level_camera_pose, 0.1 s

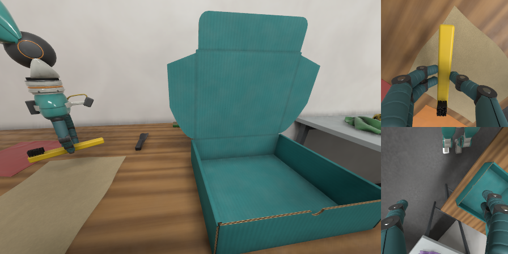R 268 -100 -30, 0 100 0, -69 0 72, 126, tips 0 -75 146, 12 74 147, -12 74 147. L -345 187 318, 0 100 -1, 66 0 -75, 17, tips 0 16 145, 12 -18 146, -12 -18 146. Base. Head 46 22. Camera 1076, 0 38 93, 100 0 0
R567475242500600500431500572126t500500500i500500500m500500500 L414547329500600499566500425017t500500500i500500500m500500500 B500500500 E500500

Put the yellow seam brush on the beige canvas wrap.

L412548326500600499553500415002t500488495i500511496m500511496 E499500
